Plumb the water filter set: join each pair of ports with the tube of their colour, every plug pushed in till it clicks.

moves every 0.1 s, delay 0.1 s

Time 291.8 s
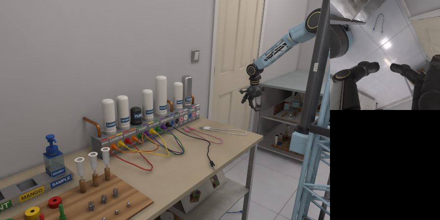C519 R650635660511599506491495599025t500474658i530623659m500523660r470624657e690496577

R488500487 B518500500
R487500487 B518500500
R486499487 B518500500
R488500487 B518500500
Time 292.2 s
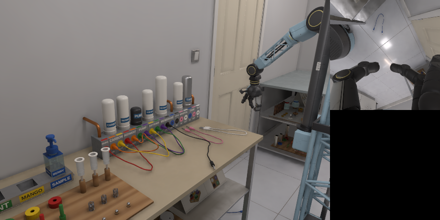C519 R650635660511599506491495599025t500474658i530623659m500523660r470624657e692494580

R488500487 B518500500
R487499487 B518500500
R487499488 B517500500
R488500488 B517500500
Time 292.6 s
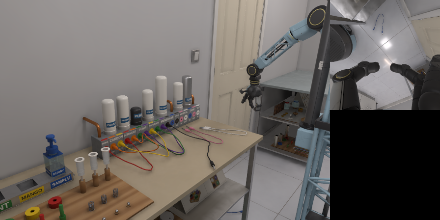C519 R650635660511599506491495599025t500474658i530623659m500523660r470624657e694493583

R487500487 B517500500
R488500488 B517500500
R489500488 B516500500
R489500488 B516500500
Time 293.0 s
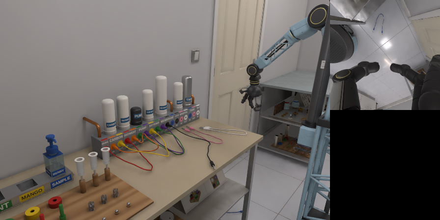C519 R650635660511599506491495599025t500474658i530623659m500523660r470624657e696491586

R489499489e498498497 B516500500
R489499489 B515500500
R490500489500500501500 B514500500
R489500489 B514500500
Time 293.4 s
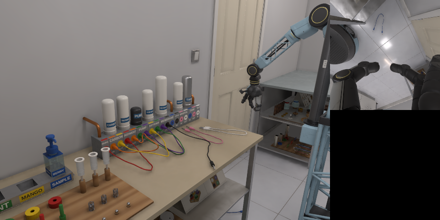C519 R650635660511599506491495599025t500474658i530623659m500523660r470624657e699490589

R490499490 B514500500
R491499491 B514500500
R491500491 B513500500
R492500491 B512500501
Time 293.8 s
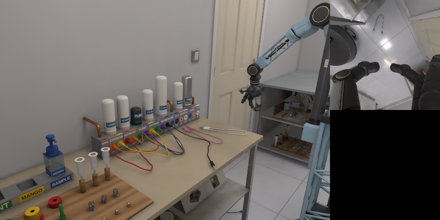C519 R650635660510599506491495599025t500474658i530623659m500523660r470624657e701489592

R492500491 B511500500
R492499492 B511500500
R493500493 B510500500
R494500494 B509500500
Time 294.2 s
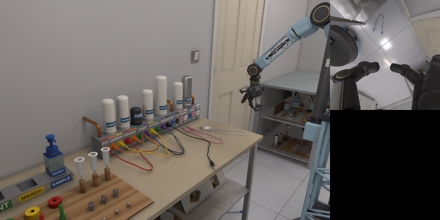C519 R650635660510599506491495599025t500474658i530623659m500523660r470624657e703489594

R494500493 B508500500
R494500494 B508500500
R495500495 B508500500
R496499496 B507500500
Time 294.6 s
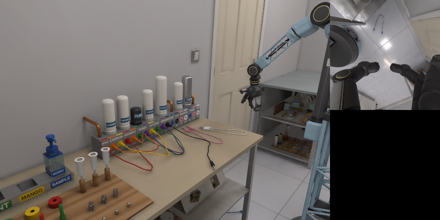C519 R650635660510599506491495599025t500474658i530623659m500523660r470624657e704488595

R496499496 B505500500
R496500496 B504500500
R497500496 B504500500
R499500498 B504500500
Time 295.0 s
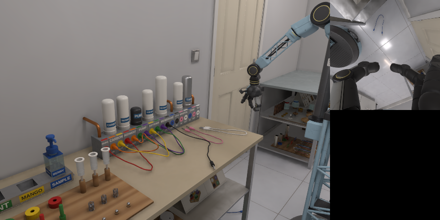C519 R649635660510599506491495599025t500474658i530623659m500523660r470624657e704488596

R499499498
B501500500
hold
hold
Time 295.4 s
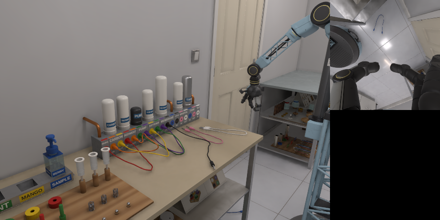C519 R650635660510599506491495599025t500474658i530623659m500523660r470624657e705488597

hold
R500501499
R500505500e500505500
R500509500e500510500
R500514500e500515499
